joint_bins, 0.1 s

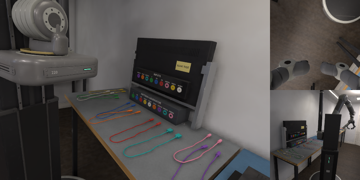R joints 87 16 41 111 -31 68 -149, 353 -369 347, 0 0 -100, 0 100 0, 18, tips 0 -22 158, 30 125 157, 0 19 160, -30 125 157. Torso joints 851. Base. Camera 575 -289 391, -45 85 -28, 86 50 11

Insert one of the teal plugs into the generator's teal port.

128 128 128 128 128 128 128 29 128 128 128 128 128 128 128 128 128 128 128 128 128 128 128 140
